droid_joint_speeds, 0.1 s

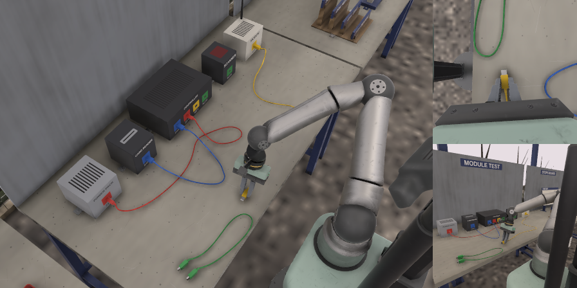R joints 76 59 85 133 -53 54 -54, 382 3 25, -4 32 -95, 99 12 0, 15. Torso joints 447. Camera 73 654 1217, 34 -51 -79, -83 -56 1

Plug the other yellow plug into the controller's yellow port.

[0.18, -0.09, 0.24, -0.29, 0.21, 0.19, 0.21, 0.95, 0.002]
